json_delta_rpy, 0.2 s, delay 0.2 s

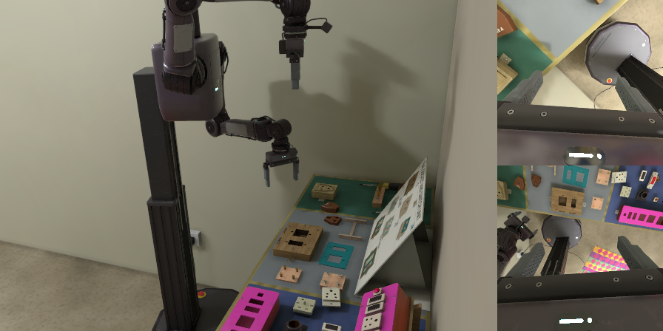R 426 -274 602, 0 0 -100, 0 -100 0, 110. L 355 20 151, 0 0 -100, -87 -50 0, 110. Base. Camera 472 -1542 870, -14 91 -38, 99 13 -6

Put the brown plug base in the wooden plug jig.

{"right": {"position": {"x": 0.4, "y": -0.3, "z": -0.2}}, "base": {"forward": 33.1, "left": -3.4, "turn_left": -0.3}}
